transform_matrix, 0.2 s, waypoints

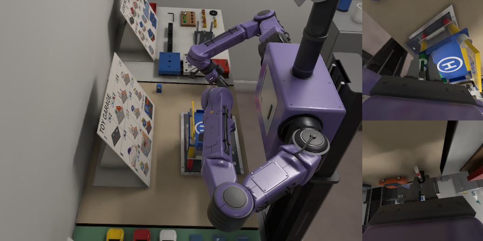R 200 -386 27, -67 2 -75, -3 -100 0, 15. L 268 61 161, -18 -19 -97, 72 -70 0, 21. Base. Camera 438 909 1058, -3 -72 -69, -100 -1 6
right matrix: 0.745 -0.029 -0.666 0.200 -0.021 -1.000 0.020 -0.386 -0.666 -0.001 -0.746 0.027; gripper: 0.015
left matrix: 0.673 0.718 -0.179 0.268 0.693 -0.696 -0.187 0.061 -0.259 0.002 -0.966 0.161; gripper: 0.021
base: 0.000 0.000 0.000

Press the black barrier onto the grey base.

right matrix: 0.748 -0.029 -0.663 0.201 -0.021 -1.000 0.020 -0.385 -0.664 -0.001 -0.748 0.028; gripper: 0.001
left matrix: 0.673 0.718 -0.178 0.268 0.694 -0.696 -0.186 0.061 -0.257 0.002 -0.966 0.152; gripper: 0.000
